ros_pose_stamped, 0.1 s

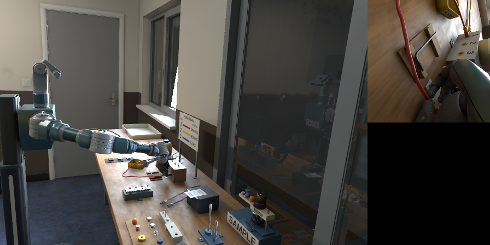R 690 -228 33, 47 -5 -88, -7 99 -10, 0, tips 17 37 106, 19 55 108, 6 44 69, -10 41 62, -21 40 56. Base. Camera 191 -1568 653, 40 90 -20, 92 -39 5
pose: {position: {x: 0.6902, y: -0.2283, z: 0.0328}, orientation: {x: -0.048, y: 0.969, z: -0.039, w: 0.238}}
gripper: {position: 0.0000}
thumb: {thumb_x: 0.0174, thumb_y: 0.0367, thumb_z: 0.1062}
index: {index_x: 0.0187, index_y: 0.0554, index_z: 0.1075}
middle: {middle_x: 0.0062, middle_y: 0.0438, middle_z: 0.0695}
ring: {ring_x: -0.0096, ring_y: 0.0409, ring_z: 0.0622}
little: {little_x: -0.0214, little_y: 0.0402, little_z: 0.0557}
base: {forward: 0.0000, left: 0.0000, turn_left: 0.000}

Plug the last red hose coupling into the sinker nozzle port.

pose: {position: {x: 0.6899, y: -0.2283, z: 0.0328}, orientation: {x: -0.048, y: 0.969, z: -0.039, w: 0.239}}
gripper: {position: 0.0068}
thumb: {thumb_x: 0.0179, thumb_y: 0.0317, thumb_z: 0.1075}
index: {index_x: 0.0177, index_y: 0.0630, index_z: 0.1076}
middle: {middle_x: 0.0062, middle_y: 0.0438, middle_z: 0.0714}
ring: {ring_x: -0.0096, ring_y: 0.0400, ring_z: 0.0639}
little: {little_x: -0.0212, little_y: 0.0403, little_z: 0.0581}
base: {forward: -0.0001, left: 0.0000, turn_left: 0.000}
